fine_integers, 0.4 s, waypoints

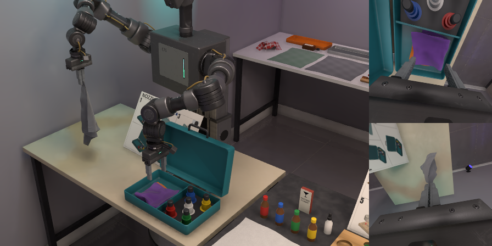R 524 -190 407, 0 0 -100, 99 12 0, 2. L 499 312 146, 0 0 -100, 99 12 0, 72. Base. Camera 1457 1598 1230, -58 -67 -47, -75 66 -2
52364,-18999,40674,-20806,-23509,7,185,49924,31200,14592,-20837,-23511,-89,7248,0,0,0

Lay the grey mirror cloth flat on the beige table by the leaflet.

52358,-18813,40736,-20065,-24140,14,8,50501,29161,15640,-21840,-23315,1071,4448,13,0,3
